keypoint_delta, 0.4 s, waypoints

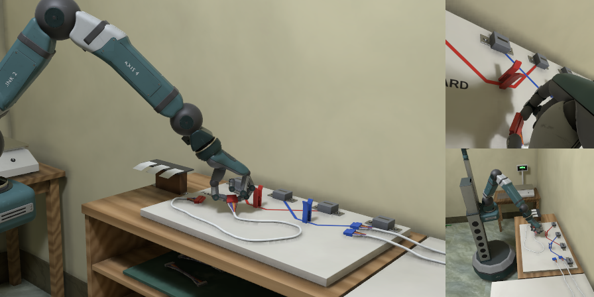R 32 455 1320, 0 100 -3, 99 0 13, 13, tips 17 27 106, 17 66 109, 7 45 63. Base. Camera 505, 0 24 97, 100 -2 0

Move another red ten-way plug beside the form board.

R514506460478485583449494561t500504498i501492497m500500500
